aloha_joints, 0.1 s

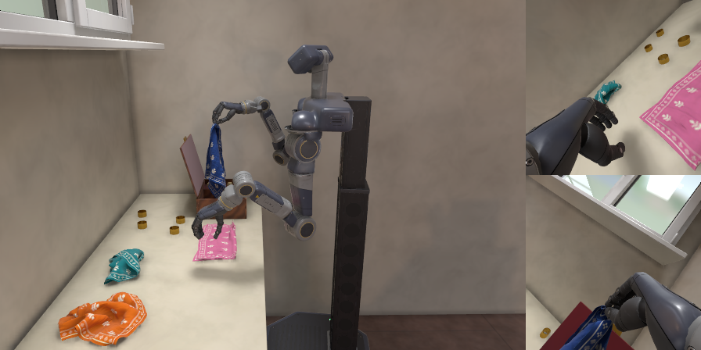R joints 59 54 -36 124 66 -69 5, 488 -195 1242, 63 33 -71, 62 34 71, 0, tips 17 39 123, 22 51 126, 5 46 125, -13 47 122, -27 49 109. L joints 25 3 11 124 23 -91 -29, 396 324 933, 9 0 -100, -100 2 -9, 35, tips 15 -22 124, 21 -71 125, 4 -72 125, -12 -72 122, -28 -74 109. Torso joints 613. Base. Camera 42 1574 1542, 12 -95 -29, -99 -13 0
[0.441, 0.061, 0.184, 2.158, 0.405, -1.591, -0.513, 0.36, 0.015, -0.022, 0.124, 0.021, -0.071, 0.125, 0.004, -0.072, 0.125, -0.012, -0.072, 0.122, -0.028, -0.074, 0.109, 1.025, 0.948, -0.624, 2.156, 1.143, -1.203, 0.079, 0.00, 0.017, 0.039, 0.123, 0.022, 0.051, 0.126, 0.005, 0.046, 0.125, -0.013, 0.047, 0.122, -0.027, 0.049, 0.109, 0.613, 0.000, 0.000, 0.000]

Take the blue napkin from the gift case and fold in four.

[0.441, 0.062, 0.184, 2.158, 0.405, -1.592, -0.512, 0.36, 0.015, -0.021, 0.124, 0.022, -0.071, 0.126, 0.004, -0.072, 0.125, -0.012, -0.072, 0.122, -0.027, -0.074, 0.109, 0.977, 1.020, -0.566, 2.102, 1.209, -1.161, 0.079, 0.00, 0.021, 0.075, 0.103, 0.018, 0.026, 0.113, 0.005, 0.036, 0.119, -0.013, 0.047, 0.122, -0.028, 0.049, 0.109, 0.612, 0.000, 0.000, 0.000]
